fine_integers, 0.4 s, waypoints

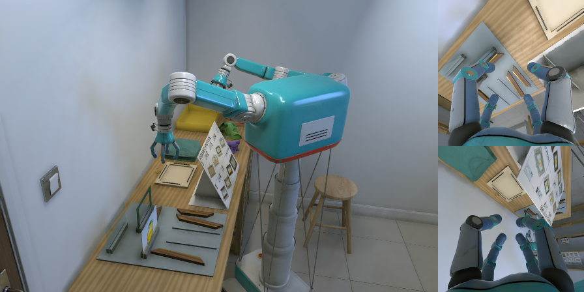R 491 135 395, -13 55 -82, -80 43 42, 37, tips 0 -30 123, 21 0 124, 0 21 124, -21 0 124. L 237 531 270, 0 1 -100, 81 -58 -1, 73, tips 0 44 123, 43 0 123, 0 -43 123, -43 0 123. Base. Camera -1107 1143 1079, 74 -49 -46, -54 -84 4
49060,13510,39496,-13470,25264,8664,3694,0,-2959,12341,2073,0,12372,0,2074,12373,-2077,0,12373,23729,53079,26985,-27884,-14293,-20,7320,0,4358,12310,4305,0,12322,0,-4302,12323,-4303,0,12323,0,0,0

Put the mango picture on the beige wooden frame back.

49192,14379,39545,-13650,24909,8777,621,0,-1250,12250,666,0,12144,0,668,12145,-670,0,12144,15727,60555,23166,-25645,-17905,-37,5664,0,3358,12206,3425,0,12302,0,-3421,12303,-3422,0,12303,-11,-1,2
